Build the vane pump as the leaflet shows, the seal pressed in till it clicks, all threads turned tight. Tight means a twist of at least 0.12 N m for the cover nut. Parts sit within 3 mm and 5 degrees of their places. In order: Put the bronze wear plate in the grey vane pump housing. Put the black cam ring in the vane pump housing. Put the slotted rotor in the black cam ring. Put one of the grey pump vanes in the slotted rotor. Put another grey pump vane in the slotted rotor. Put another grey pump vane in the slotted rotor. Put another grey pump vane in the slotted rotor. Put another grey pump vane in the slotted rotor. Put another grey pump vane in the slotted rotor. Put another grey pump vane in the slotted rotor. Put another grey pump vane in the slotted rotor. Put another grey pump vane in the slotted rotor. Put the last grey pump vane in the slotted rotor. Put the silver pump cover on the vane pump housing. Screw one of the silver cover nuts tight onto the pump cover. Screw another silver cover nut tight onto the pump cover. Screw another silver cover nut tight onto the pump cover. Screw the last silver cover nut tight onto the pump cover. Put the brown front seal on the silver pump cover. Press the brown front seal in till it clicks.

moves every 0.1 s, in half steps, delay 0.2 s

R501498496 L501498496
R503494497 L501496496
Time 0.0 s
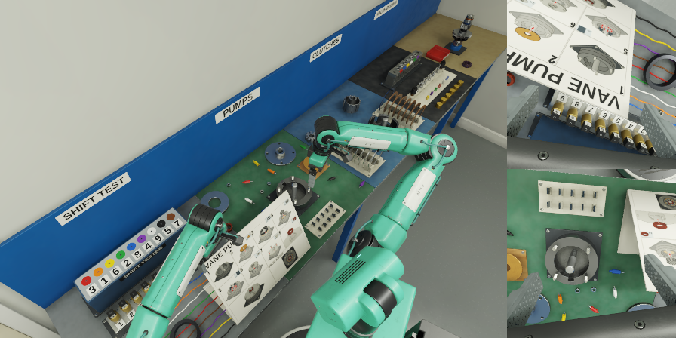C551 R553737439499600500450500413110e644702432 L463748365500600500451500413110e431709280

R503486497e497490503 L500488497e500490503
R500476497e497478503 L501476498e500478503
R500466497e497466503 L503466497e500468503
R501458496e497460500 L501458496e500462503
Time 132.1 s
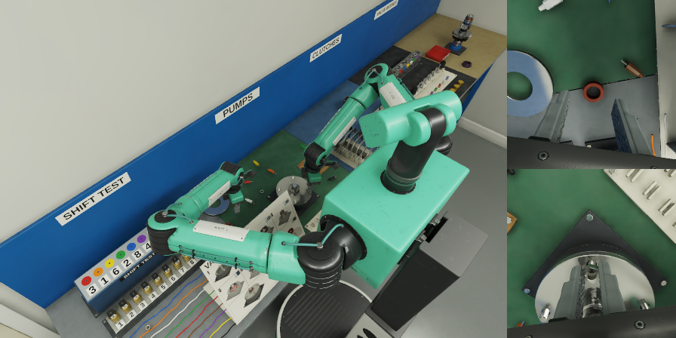C551 R556800470500600500512500401016e618693516 L473787436500600500541500409046e440697358

R498504499
R500506500
R503510499
R503508499
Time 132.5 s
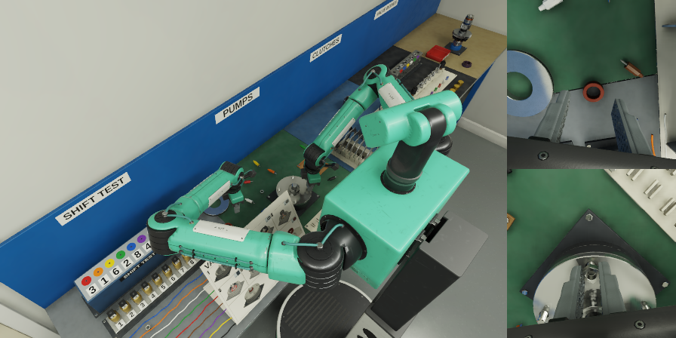C551 R555801470500600500512500401016e617694515 L473787436500600500541500409046e440697358

R501504498
R501502498
hold
hold
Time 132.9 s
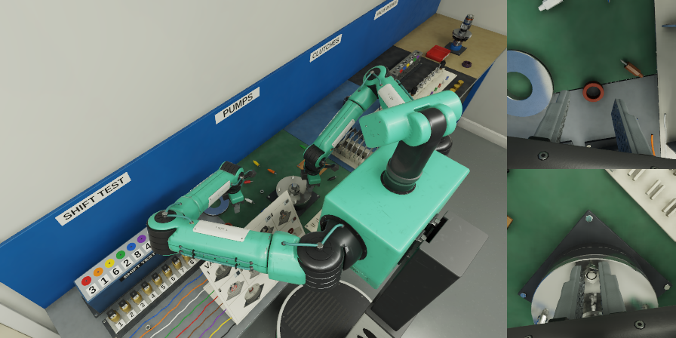C551 R555803470500600501512501401016e617695515 L473787436500600500541500409046e440697358

R501502498500516500500
R501504498500538500500
R501504498500570500500
R501504498500598500500
R501504498500614500500e523536496
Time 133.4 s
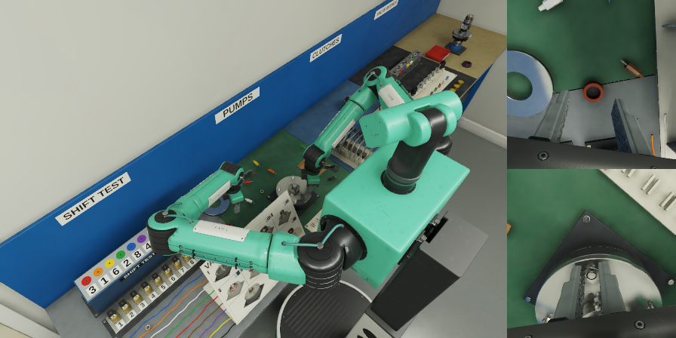C551 R555803470500600501499501400016e618696515 L473787436500600500541500409046e440697358

R501504498500618500500
R501504498502618501500
R501502498502616501500e518536492
R501502498500616500500
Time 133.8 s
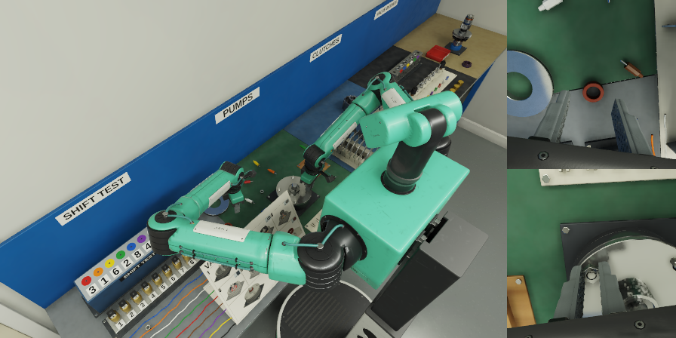C551 R556803470500600500431500428016e623702515 L473787436500600500541500409046e440697358

R501502498499618502500
R501502498499618502500e518528492
R501502498500618500500
R499502497500618500500
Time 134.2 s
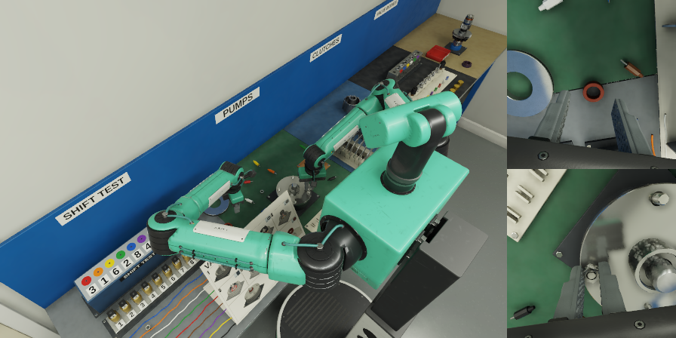C551 R556803470500600501400500502016e628709513 L473787436500600500541500409046e440697358

R498502499500618500500
R498502499500618500500
R498502499502618501500e513528490
R498502499502618501500
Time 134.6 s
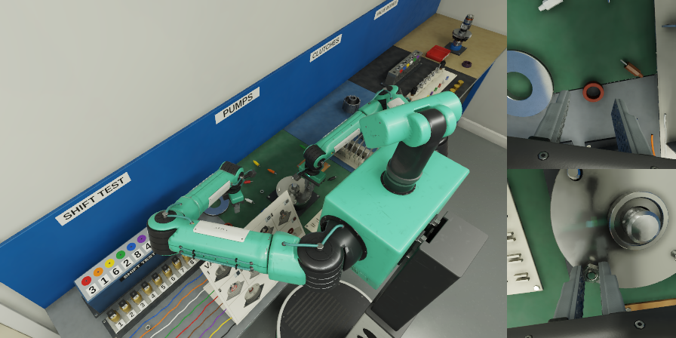C551 R556803470500600500435500576016e632715511 L474787436500600500541500409046e440697358

R498502499500618500500
R498502499501618503500
R498502499502616501500e512528487
R498500499500616500500
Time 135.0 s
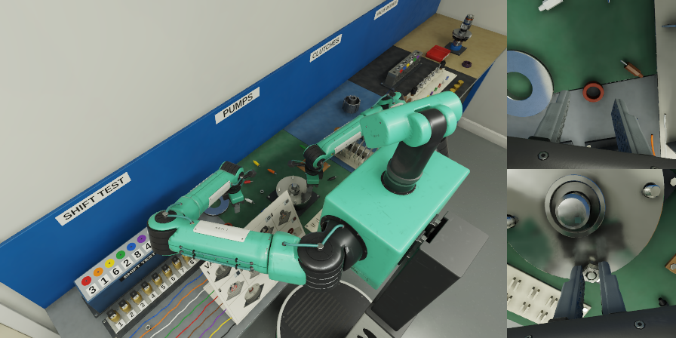C551 R556803470500600500513500599016e636721509 L474787436500600500541500409046e440697358

R498500499500618500500
R498500499502618501500
R498500499502618501500e510528485
R498500499502618501500
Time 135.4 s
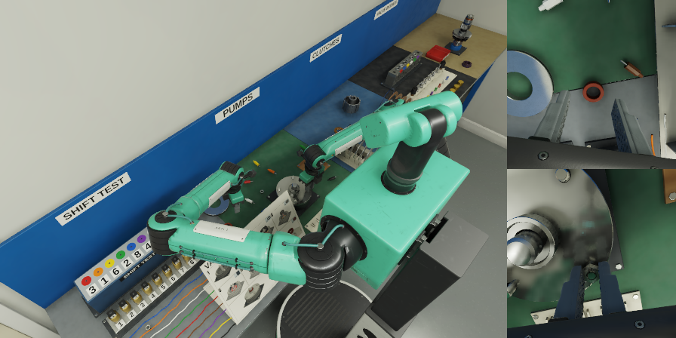C551 R556803470500600500582500557016e639727506 L473787436500600500541500409046e440697358

R498500499500610500500
R498500499499572502500
hold
R498500499502506501500
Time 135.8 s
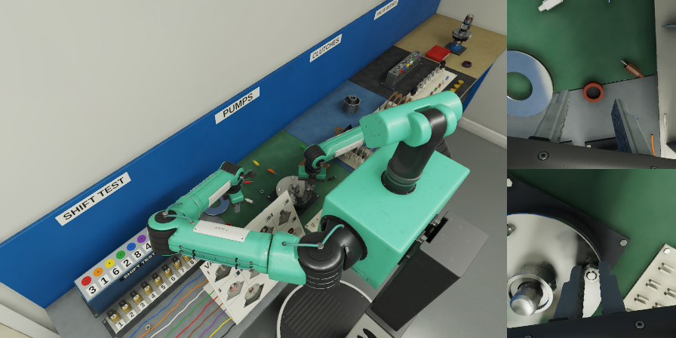C551 R556803470500600500598500479016e642733502 L473787436500600500541500409046e440697358

hold
hold
R500498500500484500511
R501496498500462500500
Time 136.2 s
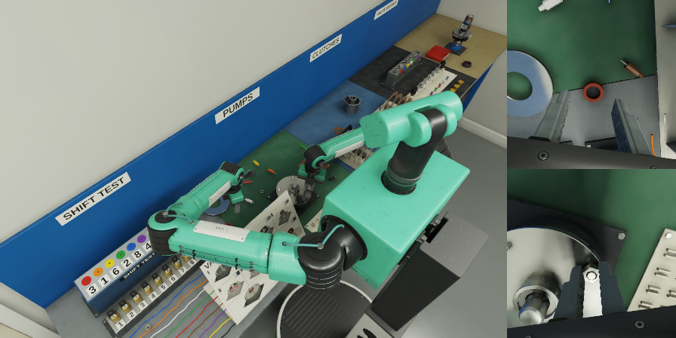C551 R556803470500600501594500467016e642735502 L474787436500600500541500409046e440697358

R501496498500430500500e490478515
R501496498501402503500
R503498499500388500500
R503498497500384500500e484470517
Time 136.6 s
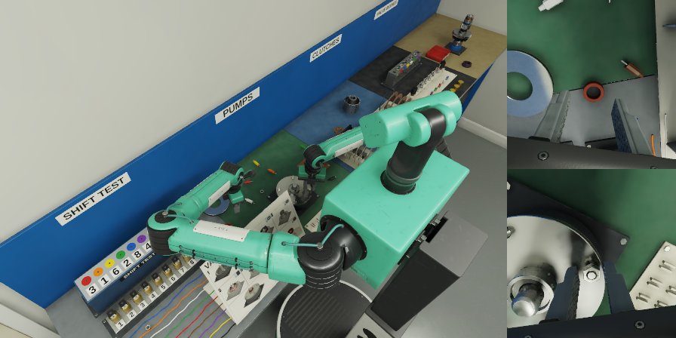C551 R556803470500600500600500493027e641732503 L473787436500600500541500409046e440697358

R501498496500384500500
R501498498500384500500
R499498497500384500500e481470514
R499498497500384500500
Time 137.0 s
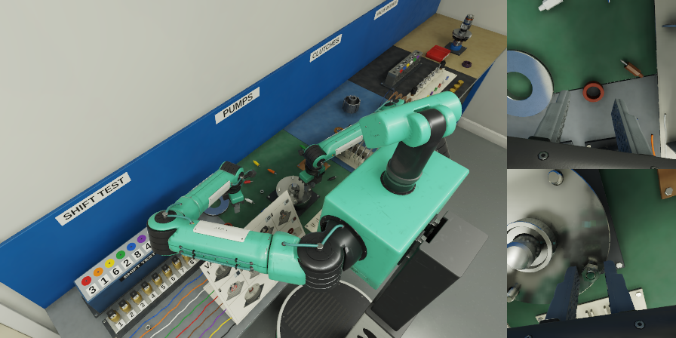C551 R556803470500600501573500568027e639726507 L473787436500600500541500409046e440697358

R501498498500384500500
R503498499500384500500
R503498499500384500500e480468513
R501498496500384500500
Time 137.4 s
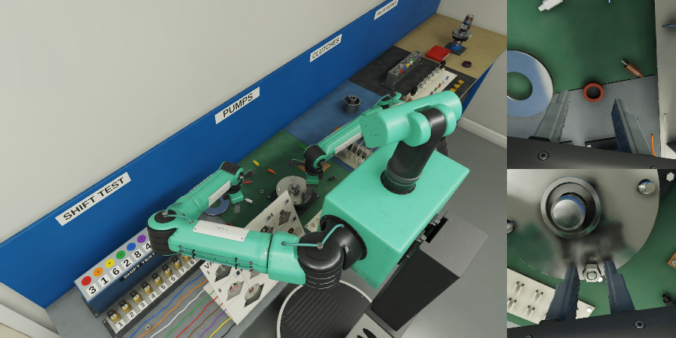C551 R556803470500600501498499600027e635720509 L473787436500600500541500409046e440697358

R501498498500384500500
R501498498500384500500
R501498498500384500500e477468510
R501498498500384500500
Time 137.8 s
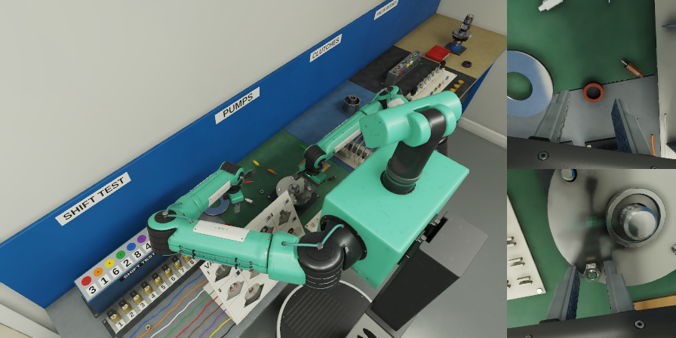C551 R556803470500600501424499565027e632714512 L473787436500600500541500409046e440697358

R501498498500384500500
R501500498501386498500
R501498496501384498500e471468508
R501498498500384500500
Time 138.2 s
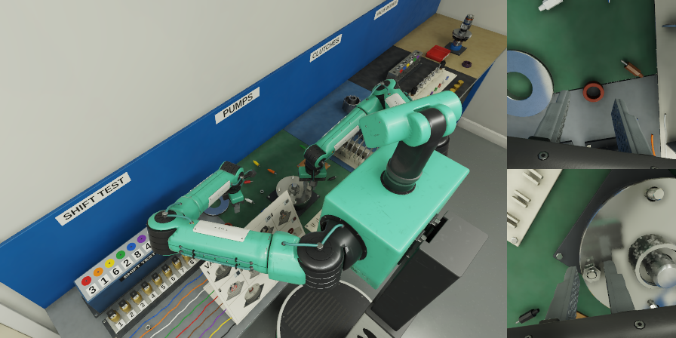C551 R556803470499600501401499488027e628708513 L473787436500600500541500409046e440697358

R501498498500384500500
R503498499500384500500e470462505
R503498499500384500500
R501498498501392498500
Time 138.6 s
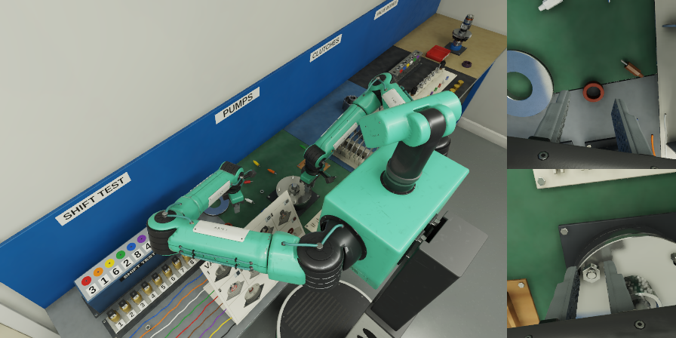C551 R556803470500600501443500418027e623702515 L473787436500600500541500409046e440697358

R501498498501430498500
R501498498
hold
hold
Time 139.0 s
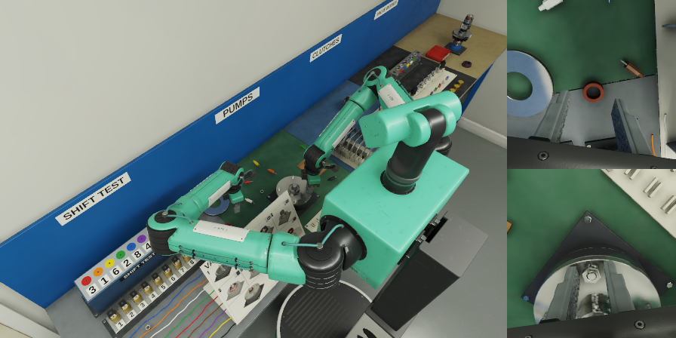C551 R556803470500600501510501401027e617695515 L473787436500600500541500409046e440697358

R501500498500516500473
R501500498500538500500
R501500498500570500500
R501500498500598500500
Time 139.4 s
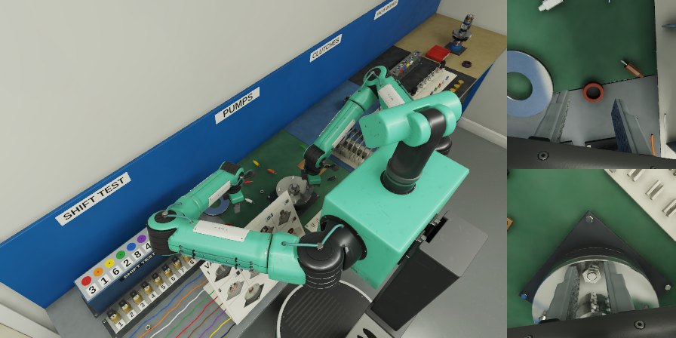C551 R556803470500600501508501400021e618695515 L473787436500600500541500409046e440697358

R501500498502614501500e523534496
R501500498502616501500
R501500498500616500500
R501500498500616500500e521528496
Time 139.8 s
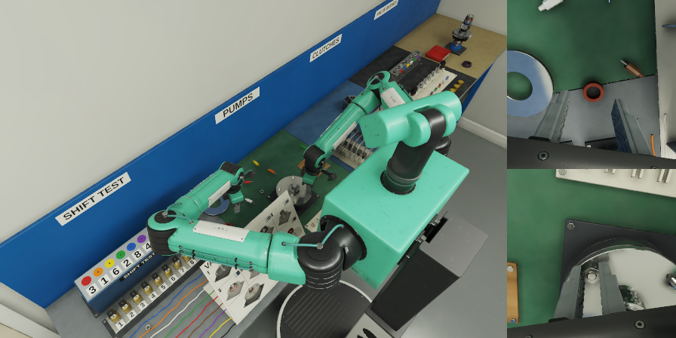C551 R556803470500600501447501415016e622701515 L473787436500600500541500409046e440697358

R501500498502616501500
R503498499502616501500
R502498501500616500500
R503498499500616500500
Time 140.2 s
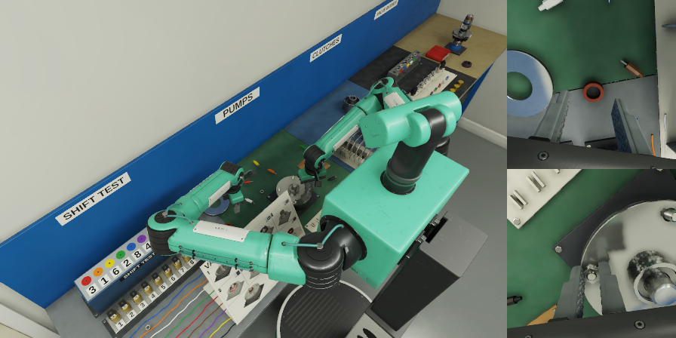C551 R556803470500600501402500482016e627708514 L473787436500600500541500409046e440697358

R503498499502616501500e516526492
R503498499502616501500
R503498499500616500500
R503498499500616500500
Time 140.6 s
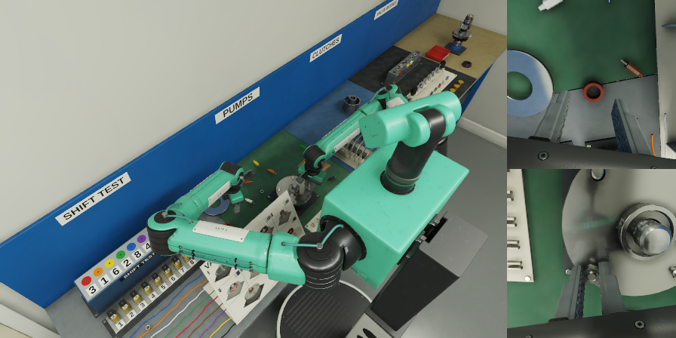C551 R556803470500600500421500561016e632714512 L473787436500600500541500409046e440697358

R503498499502616501500e513526490
R503498499500616500500
R503498499500616500500
R503498499500616500500
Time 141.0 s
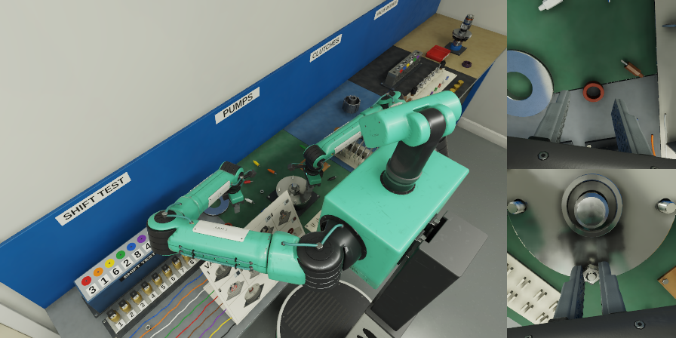C551 R555803470500600500492500600016e635720509 L473787436500600500541500409046e440697358

R503498499500616500500e509524489
R503498497500616500500
R501496496500616500500
R501496496500616500500
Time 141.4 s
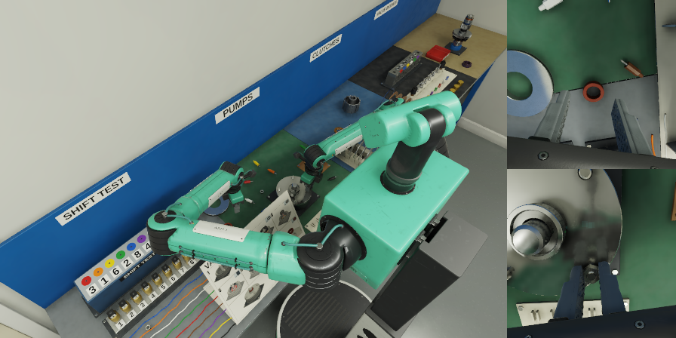C551 R556803470500600500569500572016e639726507 L473787436500600500541500409046e440697358

R501496496500616500500e509528484
R501496498500608500500
R501496498500568500500
R501496498500526500500
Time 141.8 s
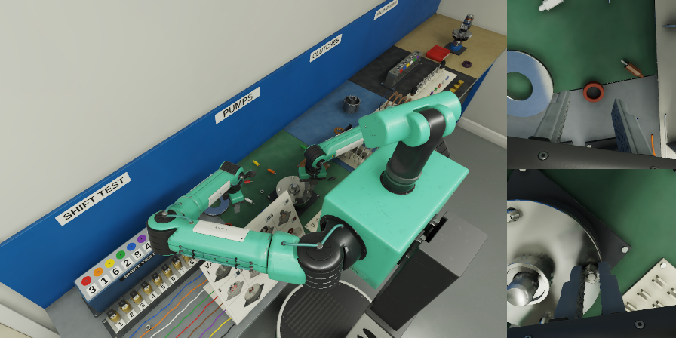C551 R556803470500600501600500497016e641732503 L473787437500600500541500409046e440697358

hold
hold
R501496498500500500500
hold
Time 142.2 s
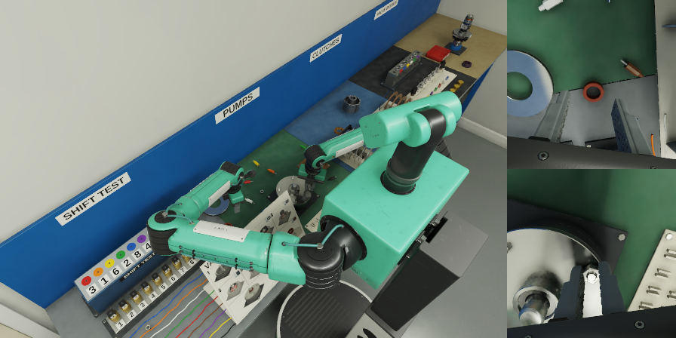C551 R556803470500600501594500467016e642735502 L473787436500600500541500409046e440697358

R501496498500492500511
R501496498500476500500
R501496498500448500500
R501496498500414500500e487474516
R501496498500392500500
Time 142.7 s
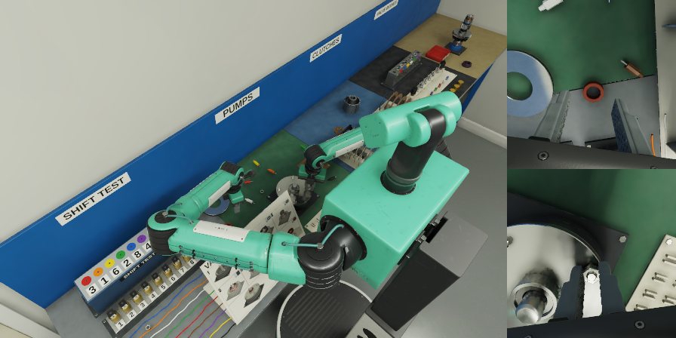C551 R556803470500600501598500478016e642734502 L473787436500600500541500409046e440697358

R501498496500384500500
R501500496500384500500
R501500498500384500500e481470516
R501498498500384500500
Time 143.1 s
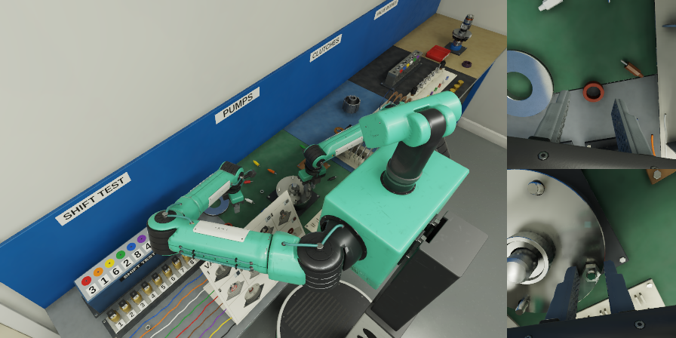C551 R556803470500600500585500552027e640729505 L473787436500600500541500409046e440697358

R501498498500384500500
R501498496500384500500e481472514
R501498498500384500500
R501498498500384500500
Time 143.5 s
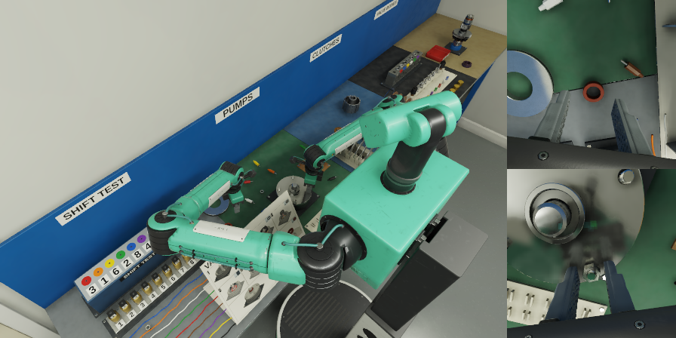C551 R556803470500600500519500598027e637723508 L473787436500600500541500409046e440697358

R501498498500384500500e480470511
R503498499500386500500
R501498498500386500500
R501498498500384500500e477470510
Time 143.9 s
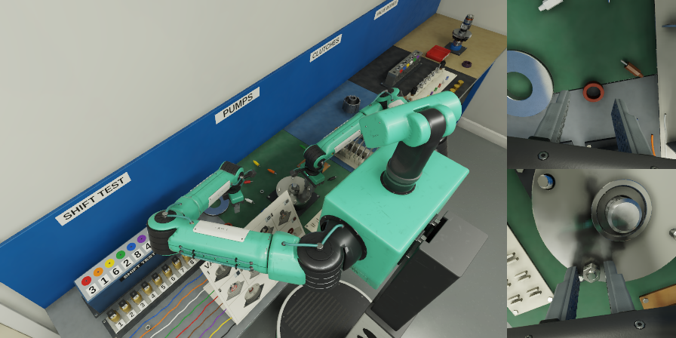C551 R556803470500600501439499580027e633717511 L473787436500600500541500409046e440697358

R501498498500382500500
R501498498500384500500
R501498496500384500500e475470507
R501498498500384500500
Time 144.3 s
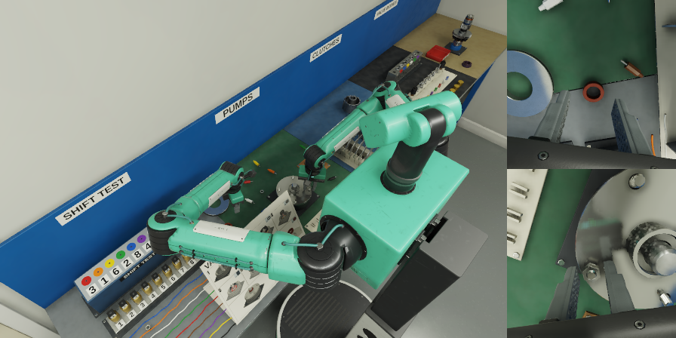C551 R556803470500600501400500508027e629710513 L473787436500600500541500409046e440697358

R503498499500384500500
R503498499501386498500e469464507
R501498496501384498500
R501498498500384500500
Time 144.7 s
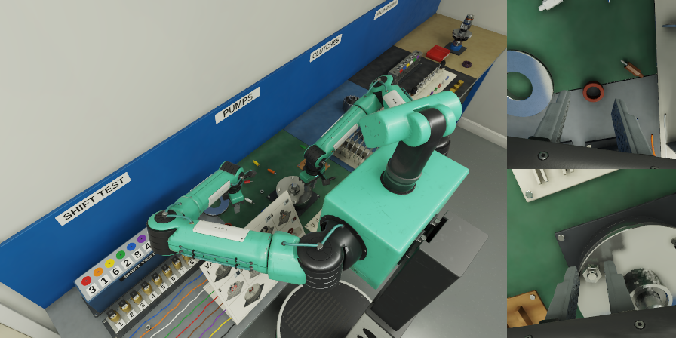C551 R556803470500600500427500432027e625704514 L473787436500600500541500409046e440697358

R501498498500384500500
R503498499500410500500
R501498498500454500500
hold
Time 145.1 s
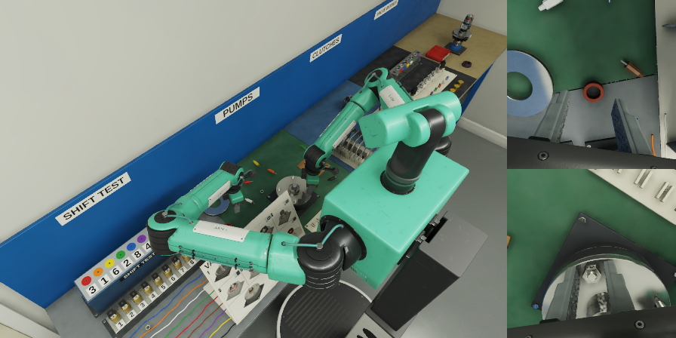C551 R556803470500600501500501400027e619697515 L473787436500600500541500409046e440697358

hold
hold
R501500496500516500473
R501500496500538500500
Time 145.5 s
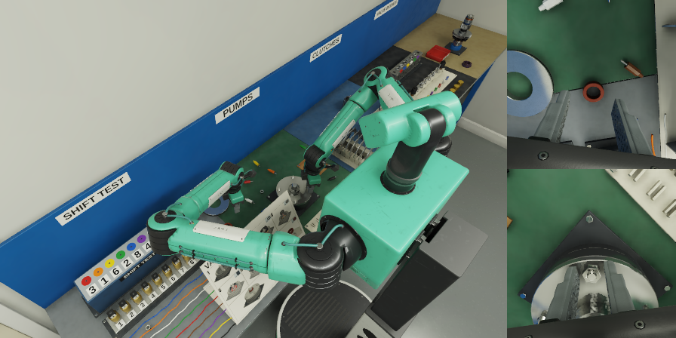C551 R556803470500600500512500401027e618696515 L473787436500600500541500409046e440697358

R501500498500570500500e510520497
R501500498500598500500
R501500498500612500500
R501500498500616500500
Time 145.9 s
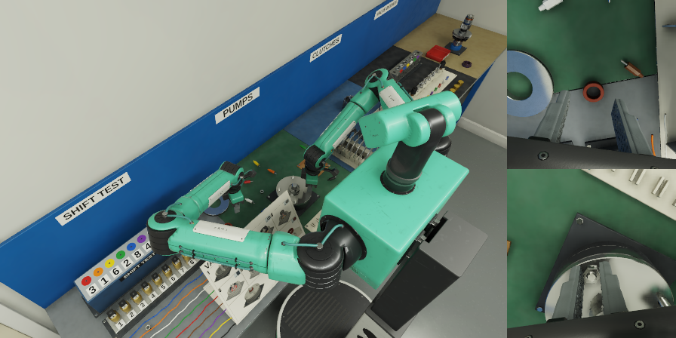C551 R556803470500600500476500403018e620698515 L473787436500600500541500409046e440697358

R501500498500616500500e521530496
R501498498500616500500
R501498498500616500500
R503498499500616500500
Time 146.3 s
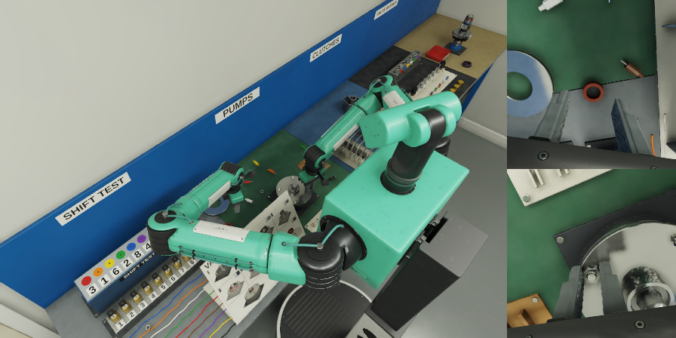C551 R556803470500600500412500452018e625705514 L473787436500600500541500409046e440697358

R503498499500616500500
R503498499500616500500e515526491
R503498499500618500500
R503498499500616500500
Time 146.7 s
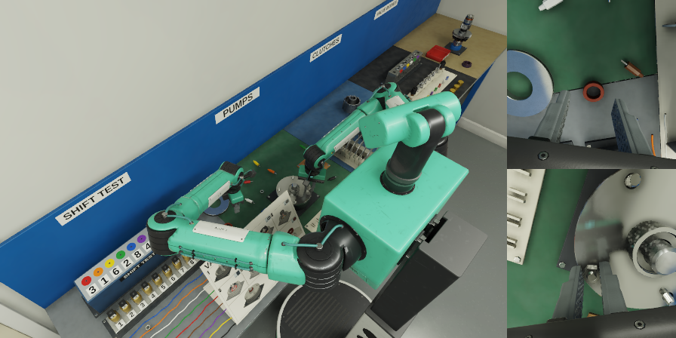C551 R556803470500600500406500533018e630712513 L473787436500600500541500409046e440697358

R503498499500616500500
R503498499500616500500e511526489
R503498499500616500500
R503498499501616498500
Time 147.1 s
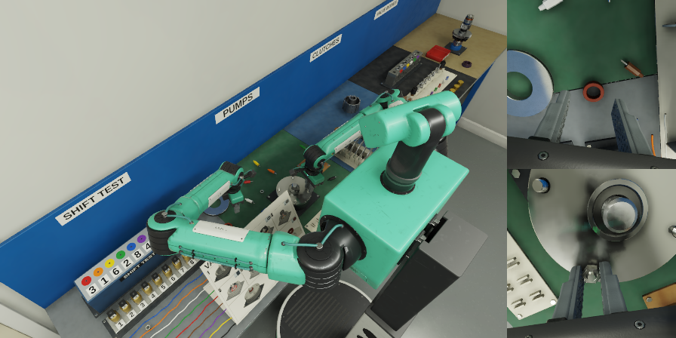C551 R556803470499600500462500593018e634718510 L473787436500600500541500409046e440697358

R503498499500616500500
R503498499500616500500e509524489
R503496499500616500500
R503496499500616500500
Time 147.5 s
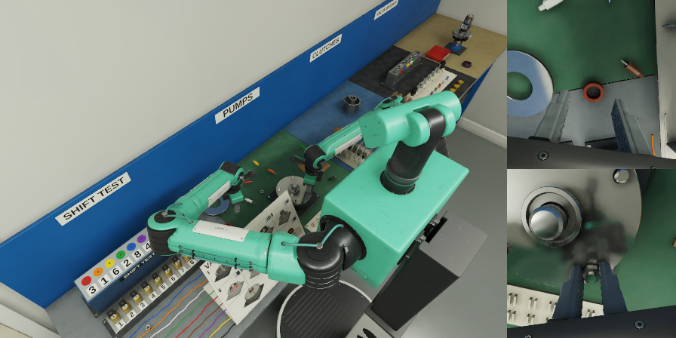C551 R556804470499600500543500590018e637724508 L473787436500600500541500409046e440697358

R501496498500616500500
R501496498500616500500
R501496498500616500500e506526485
R501496498500608500500
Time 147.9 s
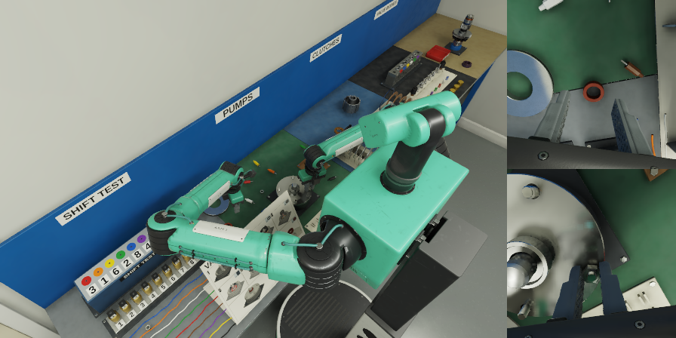C551 R556804470500600501596500528018e640730505 L473787436500600500541500409046e440697358

R501496498500570500500
hold
hold
hold
